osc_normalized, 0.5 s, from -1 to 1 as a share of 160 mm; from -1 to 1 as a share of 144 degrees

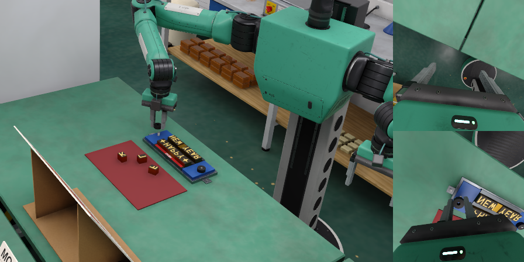R 408 -346 62, 0 0 -100, -40 92 0, 26. L 468 424 233, 0 0 -100, 0 -100 0, 110. Base. Camera 1671 721 1055, -70 -50 -52, -62 78 9

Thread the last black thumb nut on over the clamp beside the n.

[0.010, 0.033, -0.039, 0.002, -0.002, 0.072, 1.00, 0.000, 0.002, -0.001, 0.000, 0.000, 0.000, -1.00, 0.000, 0.000, 0.000]
